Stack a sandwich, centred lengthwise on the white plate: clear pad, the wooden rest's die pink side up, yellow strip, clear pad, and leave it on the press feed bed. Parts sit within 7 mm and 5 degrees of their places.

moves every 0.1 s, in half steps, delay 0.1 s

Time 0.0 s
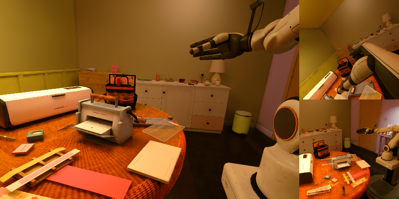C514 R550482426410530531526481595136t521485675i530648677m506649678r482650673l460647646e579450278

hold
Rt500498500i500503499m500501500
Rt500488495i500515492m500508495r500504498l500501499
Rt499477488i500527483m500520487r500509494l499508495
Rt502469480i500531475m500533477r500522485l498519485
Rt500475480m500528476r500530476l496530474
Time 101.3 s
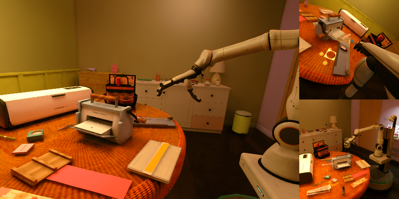C514 R546551467495600492404497528136t521448650i530683648m506684649r482685644l456679616e649471392

R450502500498496501500t500512510i500489511m500488511r500487512l502493509
R435504500498496501500t500510507i500487510m500488510r500487511l502492509
R425502501495496503500t500510507i500487510m500488510r500488510l501489510
R423504501495496505500i500495504m500496504r500494504l501494505
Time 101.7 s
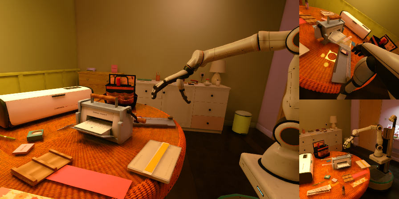C514 R533552467495599489403498525136t521464662i530667665m506667666r482667662l460665632e642471398

R420504502496494505500i500496503m500495504r500496503l500496503
R419502500496494505500t500502501i500498502l500497502
R418502502496496505500t500502501
R418502502496496505500i500499500
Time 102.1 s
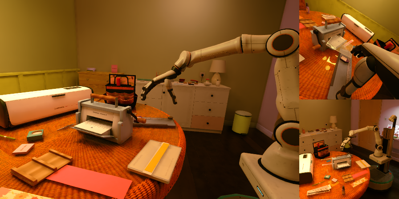C514 R517553468494599486402497521136t521470667i530661669m506661671r482662666l460659637e631474407

R423504501496496505500t500503500i500494502m500497500
R425506499496496505500t500497498i500499500m499500500
R429508500496496505500t500501500i500502499
R433510502498496506500t500508503i500499500m500499500
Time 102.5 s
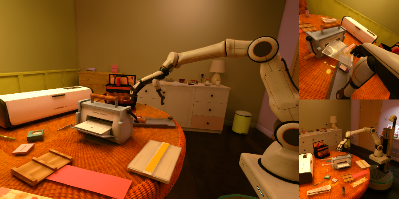C514 R498554468493598482402496517136t521471667i530658671m506659672r482661666l460658638e618480415

R435514502498496506500t500517506i500494502m500496501
R439516501t501518505i500491503m500495501
R442516500497498503500t500511503i500495502m500497501
R444516500497498503500t500487496i500506498m500504499
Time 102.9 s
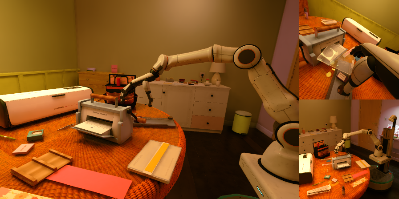C514 R484558468492598480401495514136t521488673i530652672m505655672r482661666l460658638e607488421

R444518500497498503500
R450516500499498504500i500507498
R458514501499498504500
R471508500
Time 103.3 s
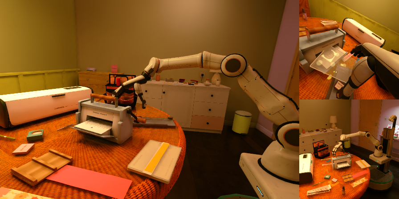C514 R472562468492597478401495512136t521474669i530660670m505660671r482661666l460658638e597497426

R481504501499500504500
hold
hold
hold
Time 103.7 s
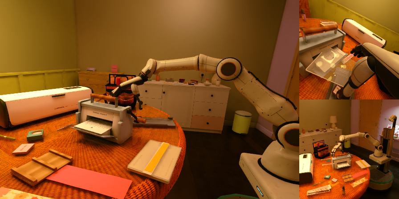C514 R468563468491597477401494511136t521473669i530660670m505660671r482661666l460658638e593501427

hold
R500498500
R498502499
R496510501501498498500
R491520504
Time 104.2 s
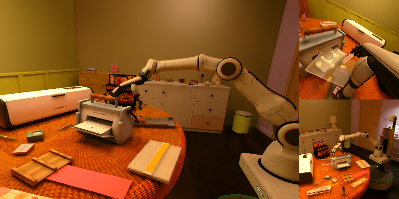C514 R468563468491597477401493512136t521473669i530660670m505660671r482661666l460658638e593501427

R488528505501498496500
R491530502
R495530496
R500526494
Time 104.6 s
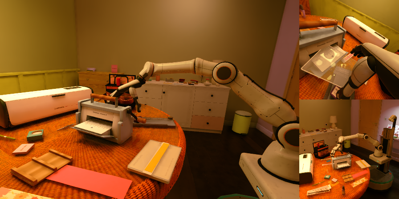C514 R465569469494597477401496510136t521473669i530660670m505660671r482661666l460658638e589506429

R502524494
R501516496
hold
hold
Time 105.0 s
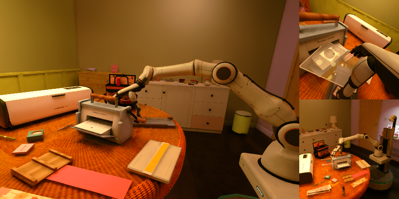C514 R465575468493597477401495510136t521473669i530660670m505660671r482661666l460658638e589506429

Rt500503502i500497502m500498502r500496502l500500501
Rt500508505i500491505m500492505r500491505l500494505
R502500499t500512507i500488507m500488506r500488506l500490507
Rt500511506i500488506m500487505r500488504l501489507
